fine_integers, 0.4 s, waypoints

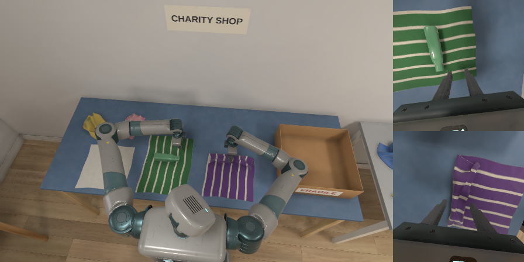R 583 -188 900, 3 0 -100, -100 0 -3, 74. L 614 122 933, 16 0 -99, 99 0 16, 39. Base. Camera -100 -79 2245, 53 7 -85, 11 -99 -2
58276,-18769,90002,-22111,22007,-368,7432,61432,12250,93324,21330,21427,1790,3880,0,0,0

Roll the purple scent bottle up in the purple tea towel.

58180,-18646,87168,-22187,22275,-27,7432,66556,24547,91567,21988,22037,462,3880,0,1,2
